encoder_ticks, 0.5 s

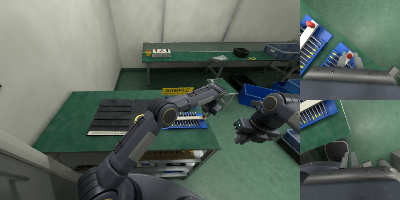R joints 10 -2 8 107 -20 75 2, 352 -301 182, 0 0 -100, 0 -100 0, 8. L joints -39 76 9 34 -26 70 8, 574 -226 74, 20 -16 -97, -64 -77 0, 24. Torso joints 498. Base. Camera 52 18 635, 69 17 -70, 24 -97 0
2164,2025,2135,3266,1817,2899,2076,8,1609,2909,2153,2435,1753,2849,2136,24,498,0,0,2048

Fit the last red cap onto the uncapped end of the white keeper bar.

2164,2025,2135,3267,1817,2898,2076,9,1616,2891,2149,2492,1750,2813,2149,24,498,0,0,2048
